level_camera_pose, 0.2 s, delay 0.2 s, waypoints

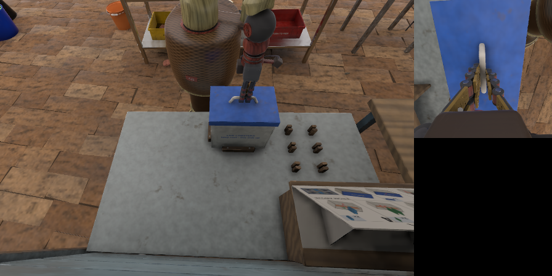R 129 576 499, 0 100 -1, 4 1 100, 11. Base. Camera 821, -3 88 48, 100 4 0
R532644375500600499504501600011 B500500500

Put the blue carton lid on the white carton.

R532645375500600498504502600051 B501499500
